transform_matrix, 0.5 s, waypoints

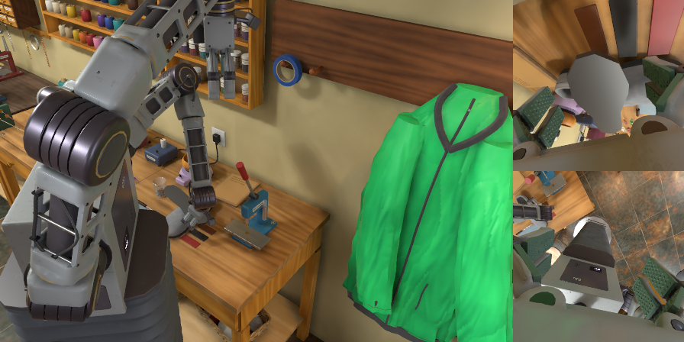R 353 14 1655, 0 0 -100, 0 -100 0, 112. L 268 450 944, -11 59 -80, -69 -62 -36, 112. Camera 323 -795 2002, 11 81 -57, 99 -12 2
right matrix: 1.000 -0.001 -0.002 0.353 -0.001 -1.000 0.001 0.014 -0.002 -0.001 -1.000 1.655; gripper: 0.112
left matrix: 0.714 -0.691 -0.112 0.268 -0.511 -0.625 0.590 0.450 -0.478 -0.364 -0.800 0.944; gripper: 0.112

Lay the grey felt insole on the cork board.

right matrix: 1.000 -0.001 -0.001 0.352 -0.001 -1.000 0.002 0.015 -0.001 -0.002 -1.000 1.655
left matrix: 0.715 -0.691 -0.110 0.267 -0.513 -0.625 0.588 0.451 -0.475 -0.364 -0.801 0.941; gripper: 0.072
